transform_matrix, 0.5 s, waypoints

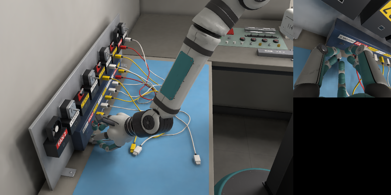R 792 20 49, 68 -48 -55, -69 -67 -27, 30, tips 0 -24 146, 23 -7 146, 13 18 146, -15 18 146, -23 -6 147. Camera 723 708 688, -10 -80 -59, -99 14 -1
matrix: 0.238 -0.689 0.685 0.792 -0.562 -0.673 -0.481 0.020 0.792 -0.270 -0.547 0.049; gripper: 0.030; thumb: 0.000 -0.024 0.146; index: 0.023 -0.007 0.146; middle: 0.013 0.018 0.146; ring: -0.015 0.018 0.146; little: -0.023 -0.006 0.147

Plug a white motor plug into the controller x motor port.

matrix: 0.157 -0.818 0.553 0.778 -0.620 -0.518 -0.590 0.010 0.769 -0.250 -0.589 0.034; gripper: 0.034; index: 0.024 -0.008 0.146; middle: 0.014 0.020 0.146; ring: -0.015 0.020 0.146; little: -0.023 -0.008 0.147
